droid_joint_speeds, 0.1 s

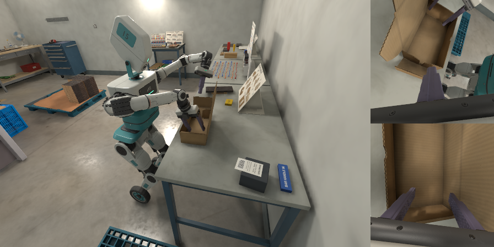R joints 118 35 -113 106 -80 62 -22, 506 -92 78, 29 20 -94, 96 -3 29, 84. L joints 115 60 -96 95 -47 85 -12, 442 197 191, -4 -57 -82, -76 -52 39, 0. Torso joints 277. Base. Camera 783 -888 699, -33 76 -57, 93 36 -6

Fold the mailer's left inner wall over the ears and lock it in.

[-0.25, 0.05, 0.15, -0.35, 0.49, 0.10, -0.63, 0.35, 0.02, 0.27, -0.13, 0.00, 0.18, -0.06, 0.37, 1.00, 0.007, 0.000, 0.000, 0.00]
